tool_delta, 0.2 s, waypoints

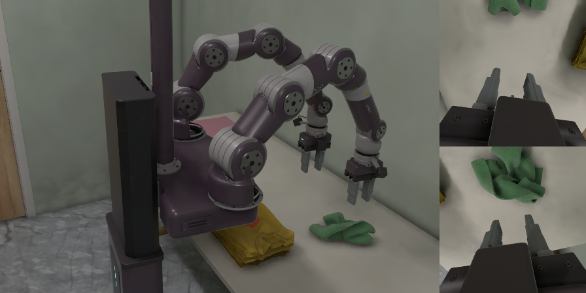R 430 697 1169, 1 100 1, 93 -1 38, 40. L 325 698 1362, -1 100 0, -92 -1 -38, 41. Base. Camera 1648, 1 42 91, 100 -3 0

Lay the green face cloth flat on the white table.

R501499500500500500500 L499501500500500500500 B511476496
